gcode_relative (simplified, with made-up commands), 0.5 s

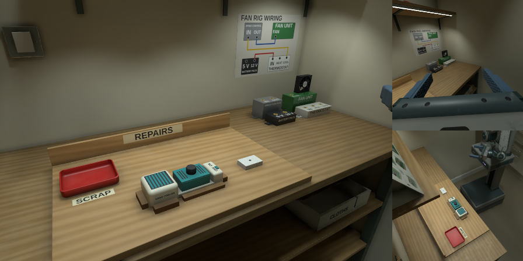R 345 180 293, 68 -73 -7, -73 -68 2, 110. Base. Camera 181 617 387, 84 -36 -41, -40 -92 0

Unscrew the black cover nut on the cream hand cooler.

M100 (base) 23.4 0.0 0.0
